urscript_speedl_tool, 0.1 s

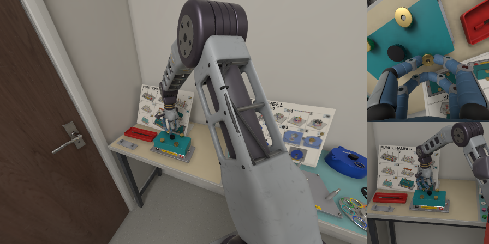R -73 444 595, 0 100 0, -67 0 74, 17, tips 18 -16 146, 18 17 146, -18 5 142, -18 -4 141. Base. Head -18 33. Camera 541, 0 54 84, 100 0 0

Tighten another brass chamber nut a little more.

speedl(in_tool([0.000, 0.000, 0.000, 0.00, 0.00, 0.00]), a=5)
rq_move(249)
set_thumb([0.000, 0.000, 0.000])
set_index([0.000, 0.000, 0.000])
set_middle([0.000, 0.000, 0.000])
set_ring([0.000, 0.000, 0.000])
set_base([0.000, 0.000, 0.00])
set_head([0.00, 0.00])
